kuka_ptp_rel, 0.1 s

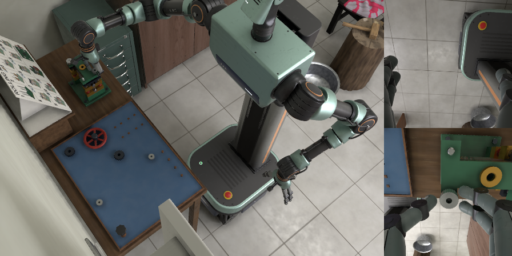R joints 12 55 96 57 -106 90, 447 -499 984, 0 0 -100, 9 -100 0, 29, tips 0 -24 146, 12 22 146, -12 22 147. L joints -57 21 118 13 -60 101, 92 310 714, 0 0 -100, 0 -100 0, 126, tips 0 75 145, 12 -74 147, -12 -74 147. Torso joints 772. Base. Camera 787 543 2446, -30 -35 -89, -79 62 2

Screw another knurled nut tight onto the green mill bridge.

R: PTP_REL {A1 -0.28, A2 0.41, A3 -0.06, A4 0.75, A5 0.56, A6 -12.14}
R: GRIP(28.4)
